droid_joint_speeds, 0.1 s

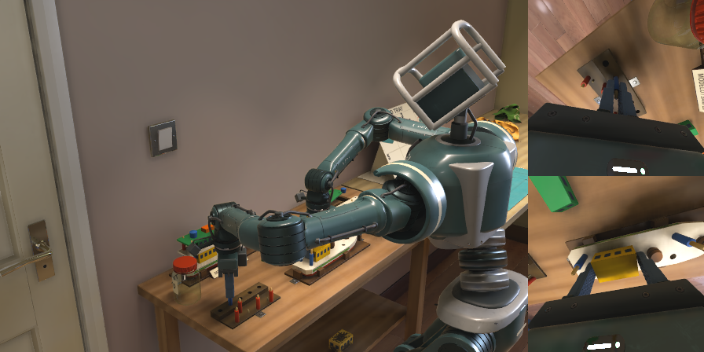R joints 99 -7 -109 89 -80 70 -86, 357 111 59, 0 0 -100, -1 -100 0, 72. L joints 108 80 -121 106 89 -76 71, 393 423 57, 0 0 -100, 71 -70 0, 9. Torso joints 350. Base. Camera -478 1213 817, 64 -68 -36, -73 -68 -2

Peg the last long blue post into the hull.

[0.04, 0.01, 0.05, 0.00, 0.04, 0.05, -0.02, 0.27, 0.11, -0.01, 0.13, 0.18, 0.06, -0.22, 0.10, 1.00, 0.002, 0.000, 0.000, 0.00]
